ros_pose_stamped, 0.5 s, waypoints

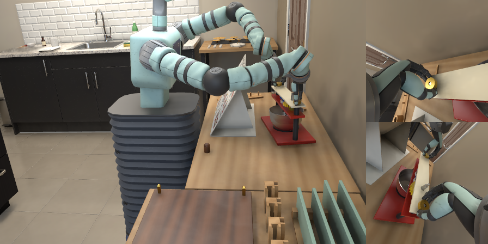R 585 -218 176, 0 0 -100, 27 96 0, 26, tips 12 21 105, 20 58 106, 5 60 106. L 542 36 175, 0 1 -100, -71 -70 0, 28, tips 12 -19 104, 20 -59 105, 6 -60 105. Base. Camera 391 -1502 605, -17 91 -36, 98 16 -7
right_pose: {position: {x: 0.5854, y: -0.2180, z: 0.1757}, orientation: {x: 0.134, y: 0.991, z: 0.002, w: 0.000}}
right_gripper: {position: 0.0259}
right_thumb: {thumb_x: 0.0124, thumb_y: 0.0207, thumb_z: 0.1047}
right_index: {index_x: 0.0199, index_y: 0.0584, index_z: 0.1056}
right_middle: {middle_x: 0.0049, middle_y: 0.0600, middle_z: 0.1055}
left_pose: {position: {x: 0.5420, y: 0.0364, z: 0.1753}, orientation: {x: -0.923, y: 0.385, z: 0.002, w: 0.003}}
left_gripper: {position: 0.0279}
left_thumb: {thumb_x: 0.0124, thumb_y: -0.0192, thumb_z: 0.1043}
left_index: {index_x: 0.0198, index_y: -0.0593, index_z: 0.1052}
left_middle: {middle_x: 0.0055, middle_y: -0.0601, middle_z: 0.1047}
base: {forward: 0.0000, left: 0.0000, turn_left: 0.000}

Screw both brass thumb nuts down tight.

right_pose: {position: {x: 0.5850, y: -0.2176, z: 0.1758}, orientation: {x: 0.335, y: 0.942, z: 0.000, w: -0.002}}
right_gripper: {position: 0.0066}
right_thumb: {thumb_x: 0.0130, thumb_y: 0.0296, thumb_z: 0.1032}
right_index: {index_x: 0.0193, index_y: 0.0521, index_z: 0.1045}
right_middle: {middle_x: 0.0049, middle_y: 0.0540, middle_z: 0.1045}
left_pose: {position: {x: 0.5417, y: 0.0367, z: 0.1749}, orientation: {x: -0.811, y: 0.586, z: 0.002, w: 0.001}}
left_gripper: {position: 0.0221}
left_thumb: {thumb_x: 0.0124, thumb_y: -0.0184, thumb_z: 0.1044}
left_index: {index_x: 0.0199, index_y: -0.0547, index_z: 0.1053}
left_middle: {middle_x: 0.0055, middle_y: -0.0527, middle_z: 0.1048}
base: {forward: 0.0001, left: 0.0001, turn_left: 0.001}
